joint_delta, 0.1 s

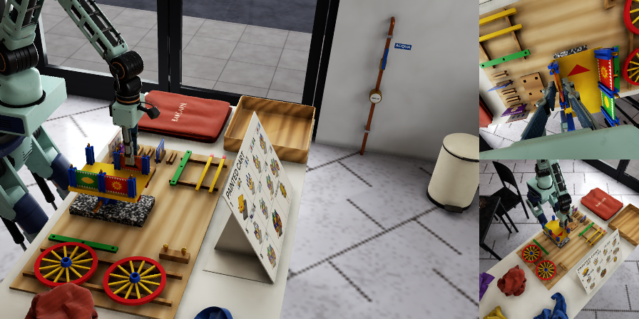R joints 28 25 6 105 -3 50 -20, 467 -186 171, 0 0 -100, -1 -100 0, 18. Torso joints 363. Base. Camera 955 -1403 1070, -12 81 -57, 98 19 7

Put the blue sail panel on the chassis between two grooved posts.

R500499500500500500500499 B500500500
